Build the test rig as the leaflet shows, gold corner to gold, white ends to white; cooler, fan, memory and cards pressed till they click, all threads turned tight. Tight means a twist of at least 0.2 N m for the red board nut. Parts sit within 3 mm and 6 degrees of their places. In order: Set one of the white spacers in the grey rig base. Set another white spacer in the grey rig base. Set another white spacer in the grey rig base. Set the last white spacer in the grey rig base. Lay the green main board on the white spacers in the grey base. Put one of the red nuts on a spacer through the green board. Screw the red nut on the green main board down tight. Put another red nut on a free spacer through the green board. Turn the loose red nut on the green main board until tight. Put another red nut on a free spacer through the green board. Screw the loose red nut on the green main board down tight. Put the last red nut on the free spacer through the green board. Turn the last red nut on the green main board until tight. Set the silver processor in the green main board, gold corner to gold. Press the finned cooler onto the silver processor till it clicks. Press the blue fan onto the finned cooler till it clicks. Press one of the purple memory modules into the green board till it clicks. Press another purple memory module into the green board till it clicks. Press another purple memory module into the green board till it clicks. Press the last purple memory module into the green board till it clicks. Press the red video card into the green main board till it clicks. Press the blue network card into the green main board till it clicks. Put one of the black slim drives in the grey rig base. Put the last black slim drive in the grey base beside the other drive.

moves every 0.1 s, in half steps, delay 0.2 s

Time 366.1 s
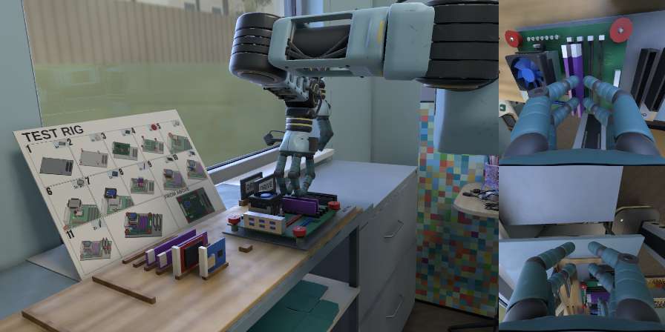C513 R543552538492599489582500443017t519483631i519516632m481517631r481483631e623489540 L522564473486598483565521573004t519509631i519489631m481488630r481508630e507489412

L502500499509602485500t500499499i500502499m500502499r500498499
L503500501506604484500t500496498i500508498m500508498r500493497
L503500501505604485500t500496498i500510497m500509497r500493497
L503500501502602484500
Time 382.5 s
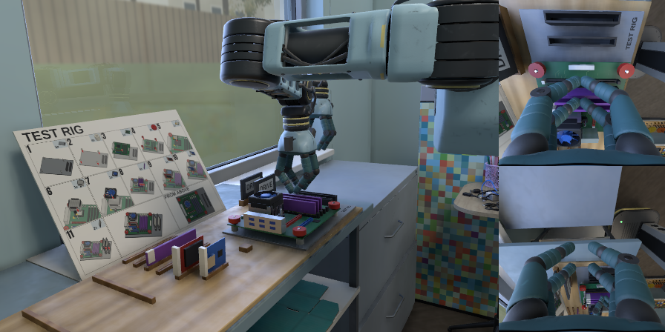C513 R545552541492599489582500443017t519483631i519516632m481517631r481483631e626489540 L526565478501600500584499446000t519505630i519492630m481491630r481504629e503492406

L501516497t500498500r500498500
L501520497r500498500e501506502
L500524496e500508504
L498526496m500503500e501508502
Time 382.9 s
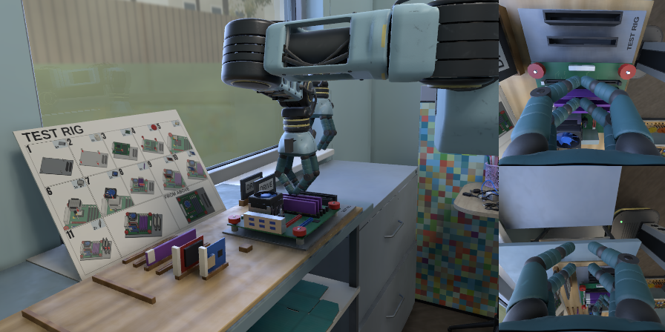C513 R546551540492599489582500443017t519483631i519516632m481517631r481483631e626489540 L526565478500600500584500446000t519505630i519492630m481490629r481504629e504492407

L498528496
hold
hold
L498530496
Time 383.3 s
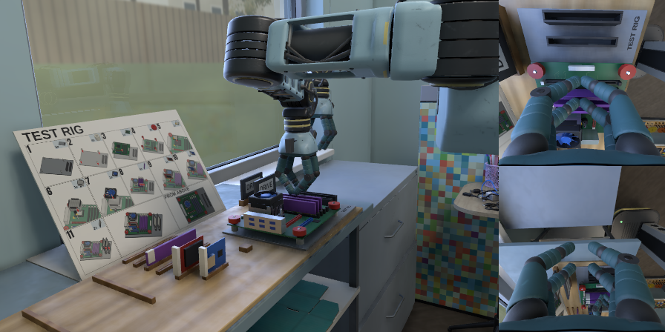C513 R546551540492599489582500443017t519483631i519516632m481517631r481483631e625489540 L526565478499600499584500446000t519505631i519492630m481490629r481504629e504492407

L499534498
hold
hold
hold
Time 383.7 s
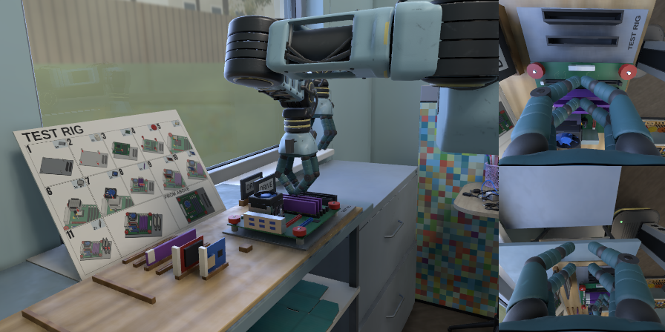C513 R546551540492599489582500443017t519483631i519516632m481517631r481483631e625489540 L526565478499600499584500446000t519505631i519492630m481490628r481504628e504492408

R504500505 L498502496501500497500
R508500510 L496470495500496500500
R512498514 L480448482500474500500t500501499i500501499m500501501r500501501
R516494513 L463432468502448499500t500505500i500497500m500498501r500506501
R516494506 L450446452502424499500t500508501i500495501m500496501r500509501
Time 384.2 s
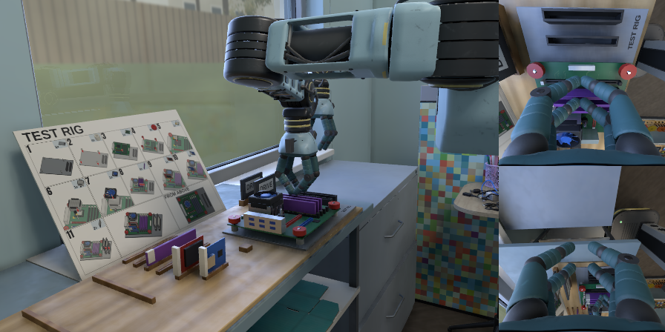C513 R546552542493599489582500443017t519483631i519516632m481517631r481483631e627489540 L525564478499600498585500448000t519505631i519492630m481490630r481504630e504490407

R510496502 L437468446500410500500t500507501i500495501m500496501r500509501
L429488445500402500500i500496501r500506501
L425498445500398500500t500502500
L424500443500396500500
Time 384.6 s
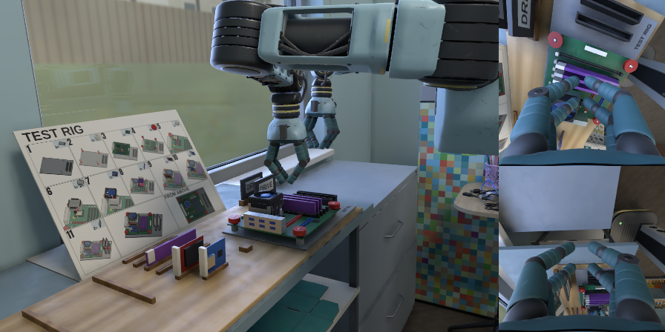C513 R548551543492599489582500443017t519483631i519516632m481517631r481483631e628489540 L516556471500600499599500487009t519513631i519488631m481487631r481512631e499487397

L426500442500396500500e487490443
L426498442498396501500e490492444
L426500442498396501500e492494449
L424500443500398500500
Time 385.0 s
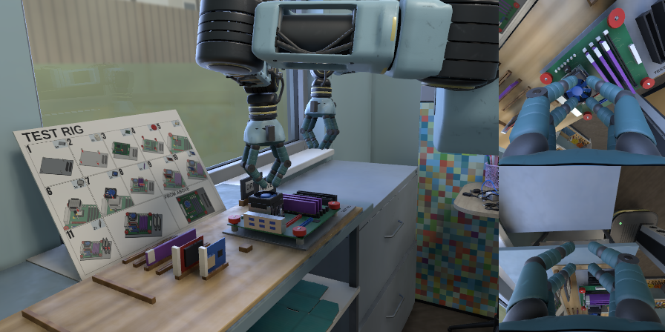C513 R548551544492599489582500443017t519483631i519516632m481517631r481483631e628489540 L504556462501600499589500545011t519514631i519486631m481487631r481514631e497485386

L424500443500398500500
L426500442501398502500
L427500444499396503500
L427500444498396501500
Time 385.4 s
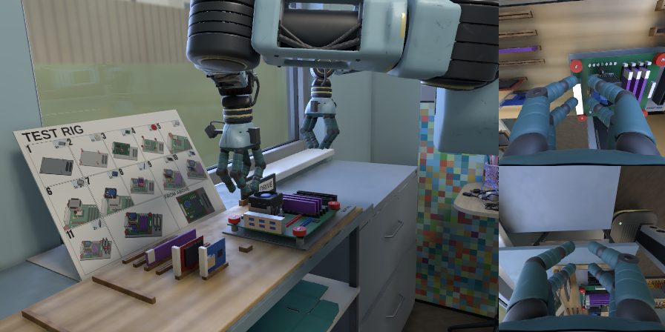C513 R548551544492599489582500443017t519483631i519516632m481517631r481483631e628489540 L491556453501600500549500587011t519514631i519486631m481487631r481514631e496485377

L427498444498396501500
L427500444498398501500
L427500444499398503500e503494471
L427500444499398503500
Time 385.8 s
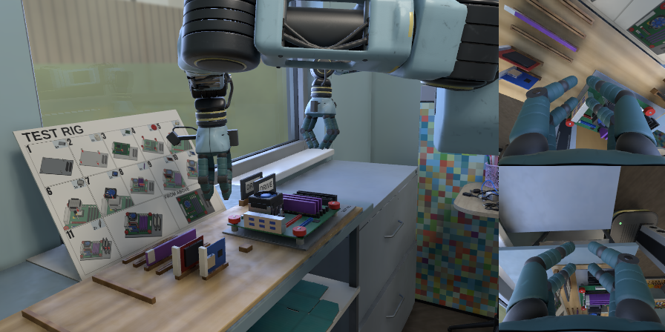C513 R548551543492599489582500443017t519483631i519516632m481517631r481483631e628489540 L479556444501600500491500600011t519514631i519486631m481487631r481514631e496486370

L427504444501398502500
L433524448500406500500
L442544455500418500500
L461556469498444501500
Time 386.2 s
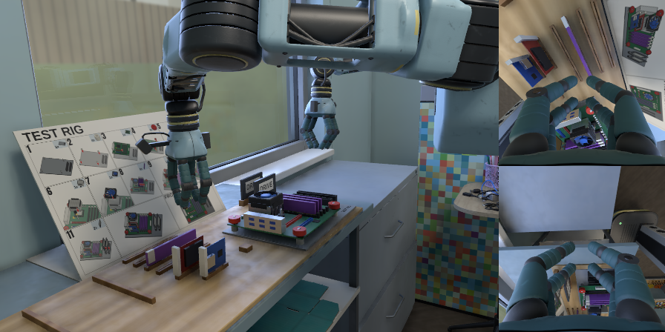C513 R548551543492599489582500443017t519483631i519516632m481517631r481483631e628489540 L466556435501600501438500578011t519514631i519486631m481487631r481514631e496486365

L480552482
L495534493
L501516497
hold
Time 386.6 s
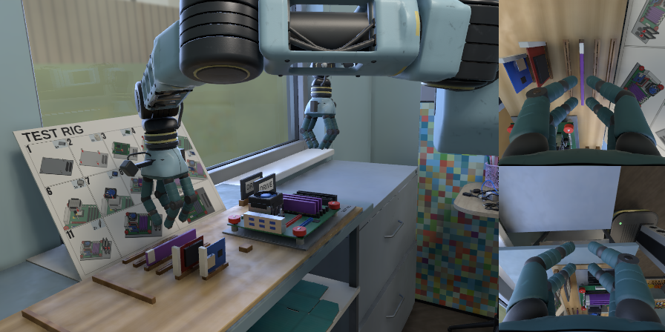C513 R548551543493599489582500443017t519483631i519516632m481517631r481483631e628489540 L460565430501600500417501555011t519514631i519486631m481487631r481514631e496489365

hold
hold
hold
hold
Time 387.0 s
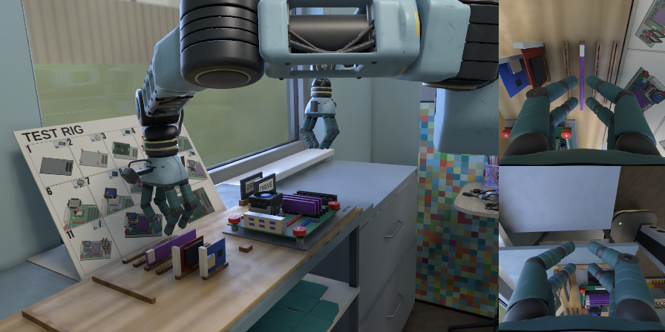C513 R548551543492599489582500443017t519483631i519516632m481517631r481483631e628489540 L460566430501600500417500555011t519514631i519486631m481487631r481514631e496490365

L503498501
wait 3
L504508498
L504518498501498502500
L504530498
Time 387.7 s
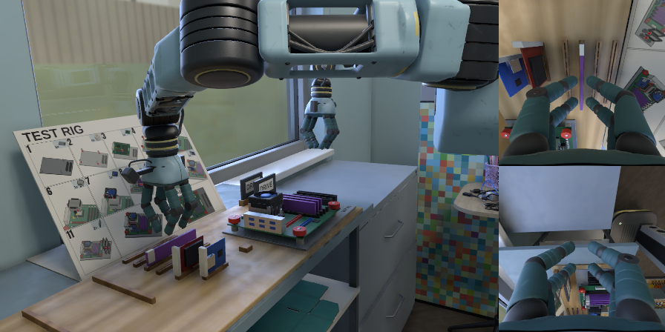C513 R548551543492599489582500443017t519483631i519516632m481517631r481483631e628489540 L460566430500600500417500555011t519514631i519486631m481487631r481514631e496490366

L504538498
L504536498
L504530498
hold
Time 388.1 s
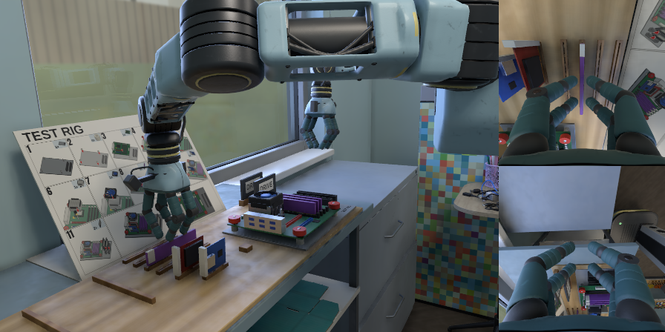C513 R548551543492599489582500443017t519483631i519516632m481517631r481483631e628489540 L460571430500600500416500555011t519514631i519486631m481487631r481514631e495492366

L501508497
hold
Lt500495500i500505500m500505500r500495500
hold
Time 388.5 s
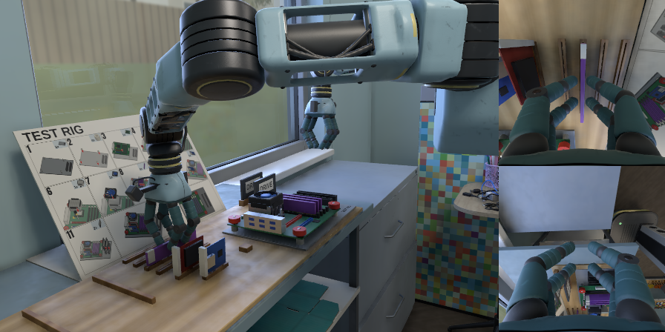C513 R548551543492599489582500443017t519483631i519516632m481517631r481483631e628489540 L460574430500600500416500555011t519514631i519486631m481487631r481514631e495493367

Lt500495500i500505500r500495500
Lt500499500i500505500m500505500r500495500
Lt500495498i500507497m500507497r500493497
Lt500486493i500521489m500521489r500479489
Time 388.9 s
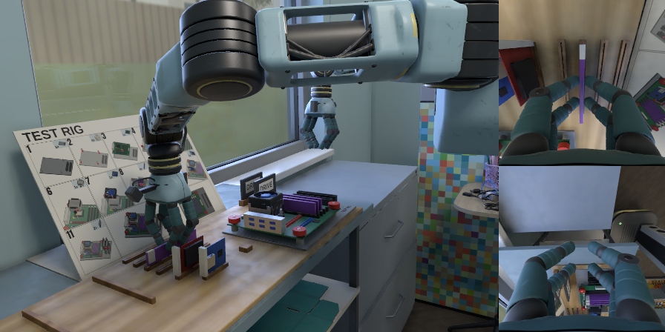C513 R548551543492599489582500443017t519483631i519516632m481517631r481483631e628489540 L460574430500600500416500555004t519510632i519490631m481490631r481510632e495493367

Lt500477486i500532478m500532478r500467477
Lt500475484i500535474m500535474r500464473
Lt500476485i500534475r500465474
Lt500477486m500534475r500466475
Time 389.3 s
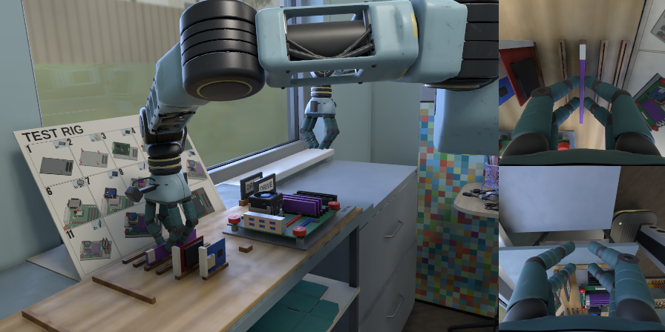C513 R548551543493599489582500443017t519483631i519516632m481517631r481483631e628489540 L460574430500600500416500555000t519508630i519492631m481492631r481508631e495493367

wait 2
L502482499
L502460499
L502424499
L504396500500502500500
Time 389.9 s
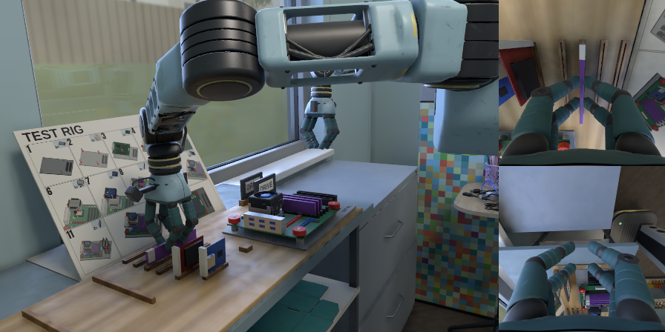C513 R548551543493599489582500443017t519483631i519516632m481517631r481483631e628489540 L460573430500600500416500555000t519508630i519492631m481492631r481508631e496492366

L523388514499514498500e504454498
L548398532496530495500
L577428555492550492500
L596460570490566491500
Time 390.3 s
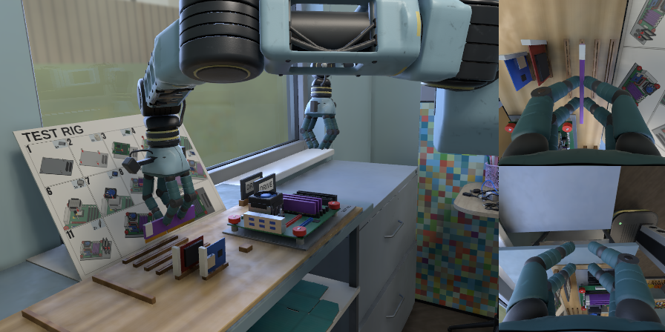C513 R548551543493599489582500443017t519483631i519516632m481517631r481483631e628489540 L462557431500600500418500558000t519508630i519492631m481492631r481508631e496485365

L609484580490574491500
L615494584490578491500
L617498584489578494500
L619498583489578494500
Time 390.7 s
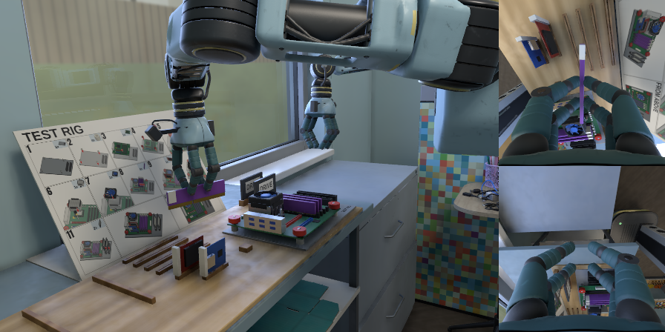C513 R548551543493599489582500443017t519483631i519516632m481517631r481483631e628489540 L477550443503600494444507583000t519508630i519492631m481492631r481508631e496483375

L619500583488578496500e520492604
L617500584488578496500
L617500584488578498500
L619500583487578499500
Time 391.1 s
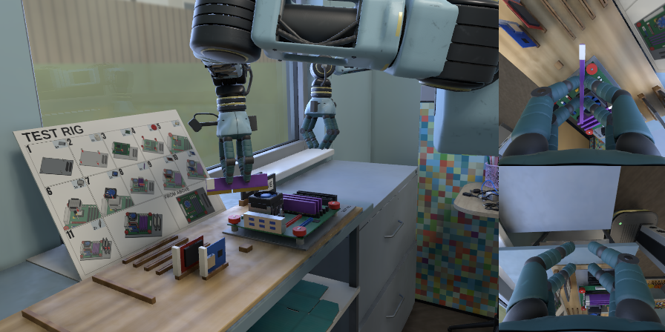C513 R548551543493599489582500443017t519483631i519516632m481517631r481483631e628489540 L499550459500599485492515598000t519508630i519492631m481492631r481508631e499482392

L619502583487576501500
L615512578488574503500
L595542562493562503500
L569570545496546502500
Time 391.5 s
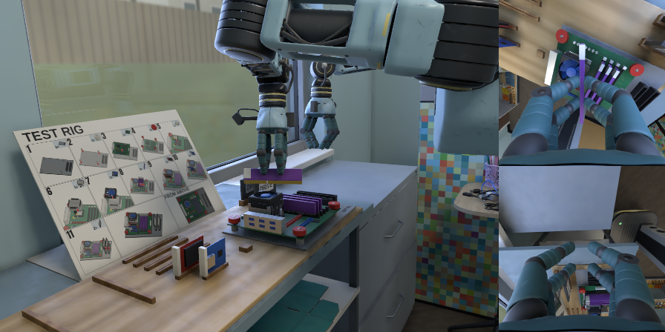C513 R548551544493599489582500443017t519483631i519516632m481517631r481483631e628489540 L516551471493597478530523593000t519508630i519492631m481492631r481508631e507482411

L539578525498526501500
L517568510
L504542500
L501520497
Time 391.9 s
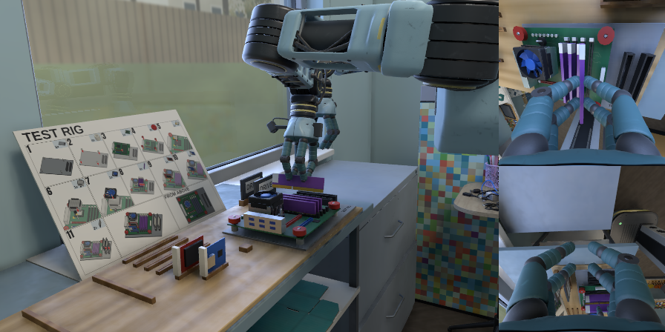C513 R548551544492599489582500443017t519483631i519516632m481517631r481483631e628489540 L526561479486596477552527581000t519508630i519492631m481492631r481508631e514489420

R501498497
hold
hold
hold
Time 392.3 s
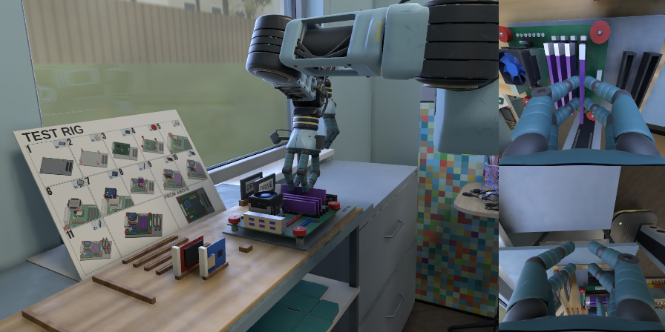C513 R548551544492599489582500443017t519483631i519516632m481517631r481483631e628489540 L527565479486597478552526581000t519508630i519492631m481492631r481508631e514490421

hold
Lt500478487i500534474
L500498496
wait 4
L499502498502500499500
L498506496504500498500
L498510496
L500512496504500498500
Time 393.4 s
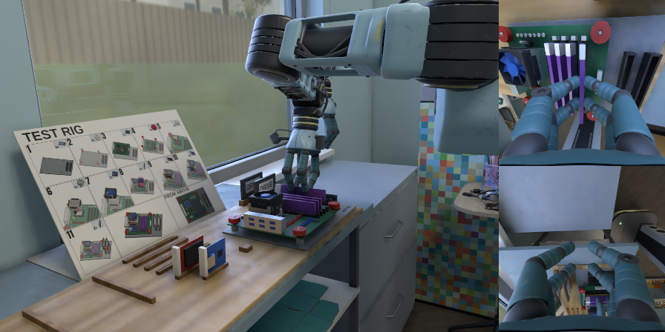C513 R548551544492599489582500443017t519483631i519516632m481517631r481483631e628489540 L527565479486597478552526581000t519508630i519492630m481492630r481508631e513490420

L500512496
L500512496
hold
hold
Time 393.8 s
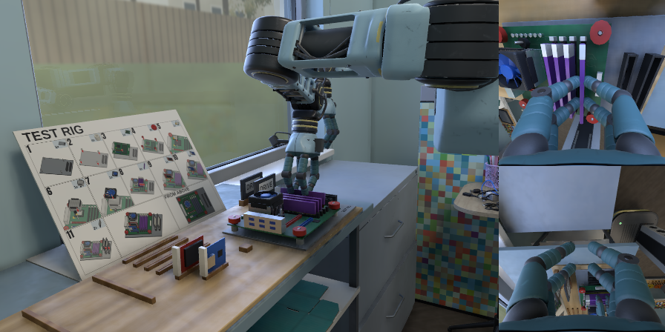C513 R548551544492599489582500443017t519483631i519516632m481517631r481483631e628489540 L526567479487597480552524582000t519508630i519492630m481492630r481508631e513491420

hold
hold
hold
Lt500483491i500527482m500527482r500473482
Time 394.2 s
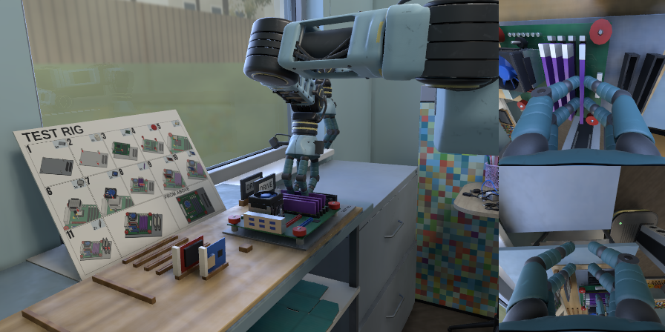C513 R548551544492599489582500443017t519483631i519516632m481517631r481483631e628489540 L526568479487597480552524582000t519508630i519492630m481492630r481508631e513491419

Lt500494497i500510495m500510495r500490495
Lt500501500i500499500m500499500r500501500
Lt500503500i500497500m500497500r500503500
hold
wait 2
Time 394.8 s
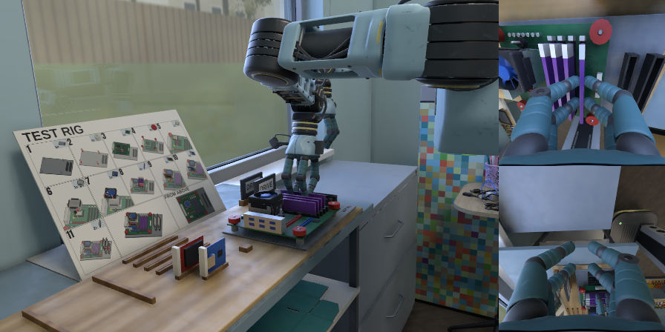C513 R548551544492599489582500443017t519483631i519516632m481517631r481483631e628489540 L526568479487597480552524582004t519510630i519490631m481490631r481511631e513491420

hold
L502484499
L502470499502506499500t500497501i500497501m500498501r500496500
L503468501506532498500i500498501
L504478500508562494500
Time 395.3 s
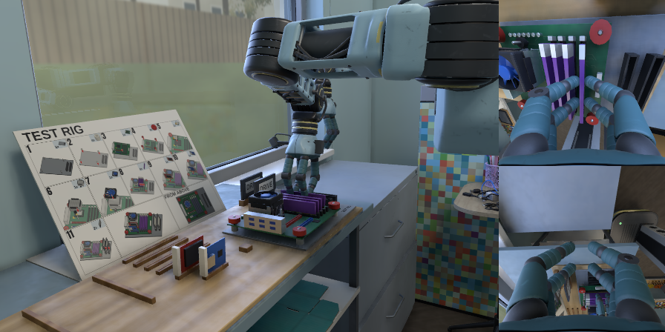C513 R548551544492599489582500443017t519483631i519516632m481517631r481483631e628489540 L526566479487597480553524581006t519511630i519488631m481488631r481511631e513490419

L504490500510586492500t500495500r500496500
L504496500508598488500t500499500i500501500m500501500r500499500
L503498501507602486500t500496498i500507498m500507498r500495498
L502498499506602484500t500495498i500510497m500510497r500493497
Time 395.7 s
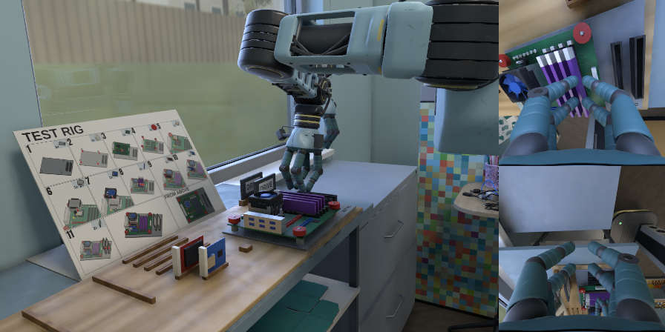C513 R548551544492599489582500443017t519483631i519516632m481517631r481483631e628489540 L527564480485598490582518554002t519506631i519488631m481488631r481506631e510488416

L502500499505604485500i500509497m500509497r500493497
L503500501502604484500
L503500501500602485500t500499499i500503499m500503499r500497499
L503500501498596486500e494506492
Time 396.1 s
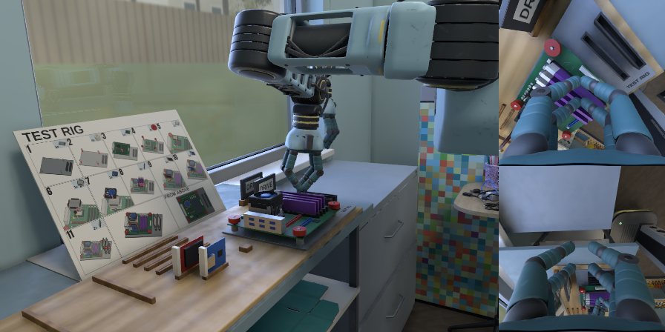C513 R548551544492599489582500443017t519483631i519516632m481517631r481483631e628489540 L527564480491600500600509499000t519504630i519492630m481492630r481505630e506489411

L501500502497580488500
L500500500498560490500
L500498500498534494500t500498500
hold
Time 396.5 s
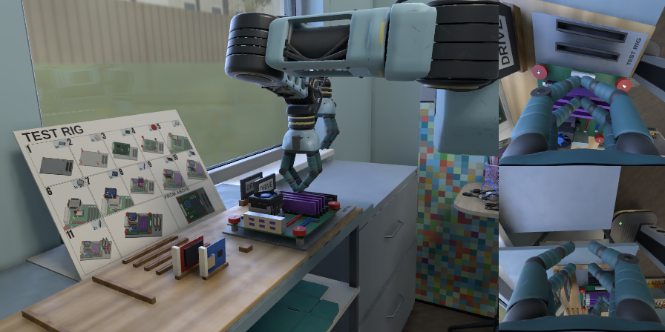C513 R548551544492599489582500443017t519483631i519516632m481517631r481483631e628489540 L528564481499600501588501452000t519505630i519492630m481492630r481505630e506490410

L501500497500506500500
hold
hold
hold
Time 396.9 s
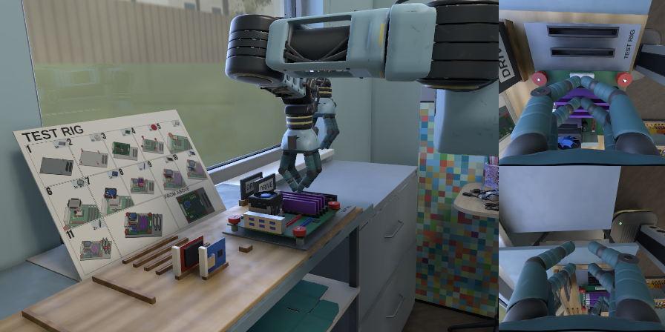C513 R548551544492599489582500443017t519483631i519516632m481517631r481483631e628489540 L528564481500600500584500446000t519505631i519492630m481492630r481505630e506491410

L501504497
L501508497
L501512497
L500512496m500504499
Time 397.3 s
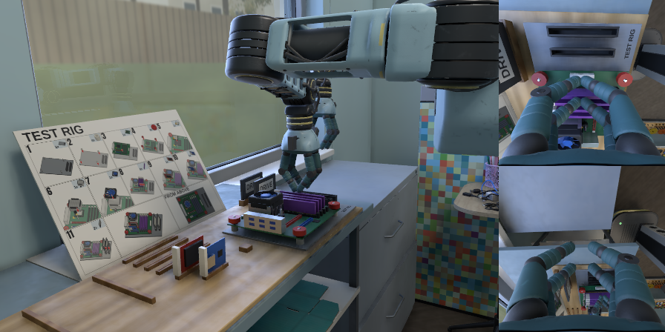C513 R548551544492599489582500443017t519483631i519516632m481517631r481483631e628489540 L528565481500600500584500446000t519505631i519492631m481492630r481505630e506491410

L500516496
L501522497m500504499
L501526497
L500528496
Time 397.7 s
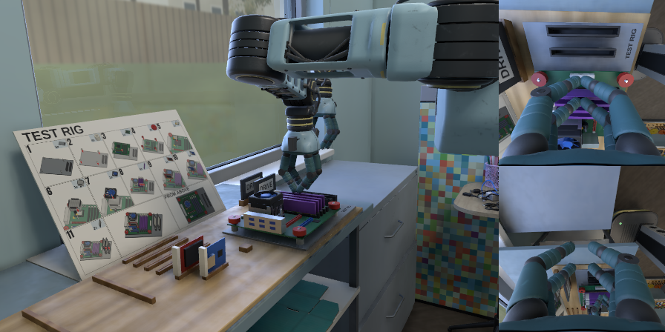C513 R548551543492599489582500443017t519483631i519516632m481517631r481483631e628489540 L528565481499600501584501446000t519505631i519492631m481492630r481505630e506491410

L500530496
hold
hold
L500498496501500497500
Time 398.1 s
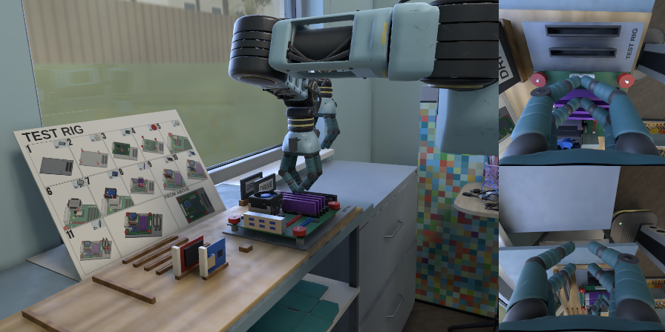C513 R549551543492599489582500443017t519483631i519516632m481517631r481483631e628489540 L528565481498600500584501446000t519505631i519492631m481492629r481505629e506491411

L497470493500500500500
L480448474t500501499i500501499m500501500r500500501
L461432449t500507500i500496500m500496500r500506501
L441446421t500510501i500493501m500493501r500510501
L426468405t500509501i500493501m500493501r500510501
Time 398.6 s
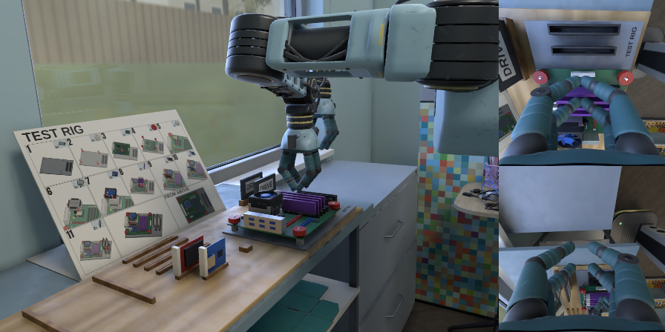C513 R548552544493599489582500443017t519483631i519516632m481517631r481483631e628490540 L525559478498600500584501446000t519507630i519491630m481491630r481506630e504488406

L417488398499502498500
L413496395
L414498393
L413498391
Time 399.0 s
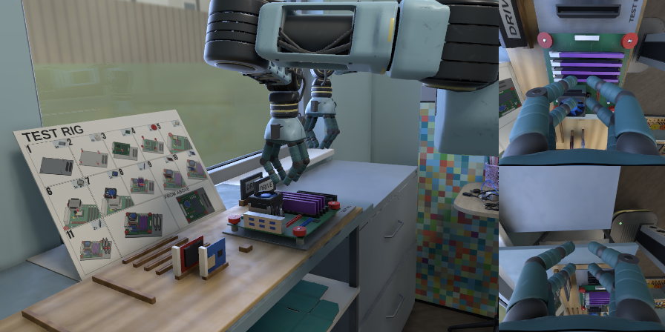C513 R548551543492599489582500443017t519483631i519516632m481517631r481483631e628489540 L514556465499600501584501446014t519515631i519485631m481485631r481515631e497486389

L413500391e494500388
L413500391e502500395
L413500391e508504399
L414500393e514504403
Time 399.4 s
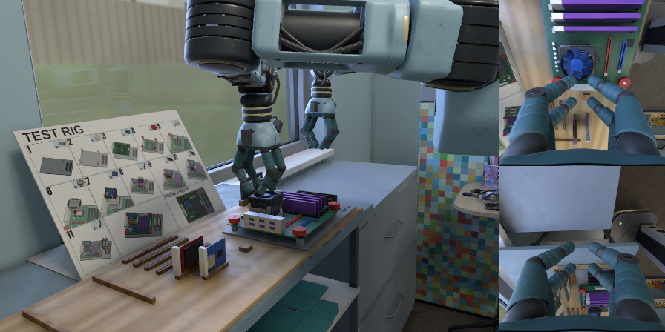C513 R548551543492599489582500443017t519483631i519516632m481517631r481483631e628489540 L500555447499600501584501445015t519516631i519484631m481484631r481516631e496486370

L414500393
L414502393
L418512396497502499500
L426524405
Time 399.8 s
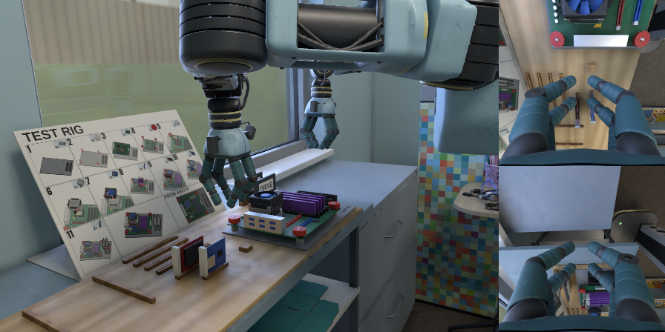C513 R548551543492599489582500443017t519483631i519516632m481517631r481483631e628489540 L483555428499600501584501445015t519516631i519484631m481484631r481516631e498487354

L447536431
L470538458
L488528481
hold
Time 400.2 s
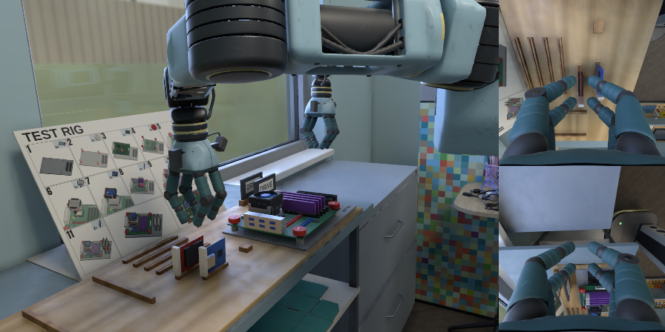C513 R548551543492599489582500443017t519483631i519516632m481517631r481483631e628489540 L474560416500600500583500444015t519516631i519484631m481484631r481516631e501490346

L499504498
hold
hold
hold
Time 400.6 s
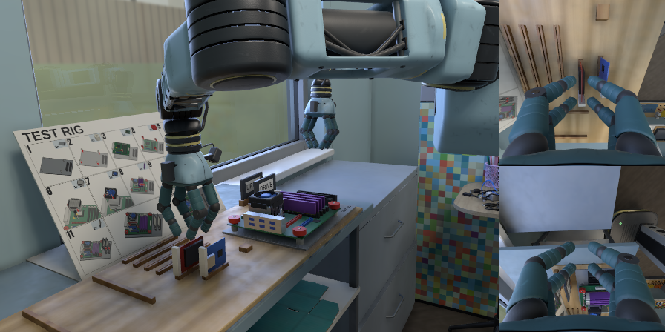C513 R548551543492599489582500443017t519483631i519516632m481517631r481483631e628489540 L472562415500600499583500444015t519516631i519484631m481484631r481516631e501491346

hold
L503500501
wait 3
L504508498
L504516498
